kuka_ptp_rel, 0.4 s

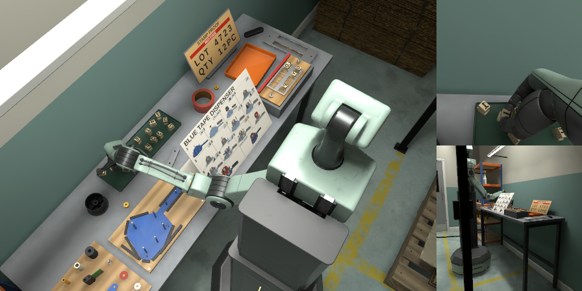R joints -106 37 71 -21 -74 53, -84 731 914, -19 14 -97, 54 84 1, 2, tips 20 42 148, 21 73 150, 9 53 78, -13 49 70. Torso joints 650. Base. Camera -426 -34 2296, 40 29 -87, 55 -84 -2

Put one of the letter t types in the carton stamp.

PTP_REL {A1 3.89, A2 -5.44, A3 9.43, A4 19.79, A5 0.94, A6 -30.50}
GRIP(0.0)
SET_middle({middle_x 0.0, middle_y 1.0, middle_z -0.7})
SET_ring({ring_x 0.0, ring_y 2.2, ring_z -1.0})
